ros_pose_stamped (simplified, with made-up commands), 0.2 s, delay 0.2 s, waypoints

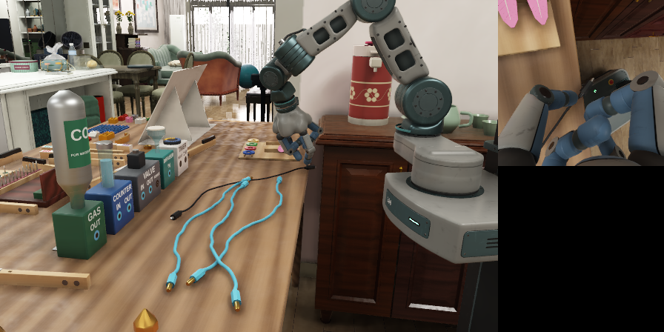R 287 -337 42, -35 -16 -92, -35 94 -3, 21, tips 0 -20 157, 21 0 125, 0 20 157, 23 0 99. Base. Camera 616 820 380, -14 -95 -29, -99 15 0
pose: {position: {x: 0.2870, y: -0.3371, z: 0.0425}, orientation: {x: 0.173, y: -0.965, z: 0.049, w: 0.189}}
gripper: {position: 0.0205}
thumb: {thumb_x: 0.0000, thumb_y: -0.0198, thumb_z: 0.1573}
index: {index_x: 0.0210, index_y: 0.0000, index_z: 0.1245}
middle: {middle_x: 0.0000, middle_y: 0.0197, middle_z: 0.1573}
ring: {ring_x: 0.0234, ring_y: 0.0000, ring_z: 0.0985}
base: {forward: 0.0000, left: 0.0000, turn_left: 0.000}

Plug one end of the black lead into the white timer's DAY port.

pose: {position: {x: 0.2700, y: -0.3412, z: 0.0331}, orientation: {x: 0.134, y: -0.929, z: 0.178, w: 0.297}}
gripper: {position: 0.0206}
index: {index_x: 0.0212, index_y: 0.0000, index_z: 0.1248}
middle: {middle_x: 0.0000, middle_y: 0.0199, middle_z: 0.1573}
ring: {ring_x: 0.0237, ring_y: 0.0000, ring_z: 0.0979}
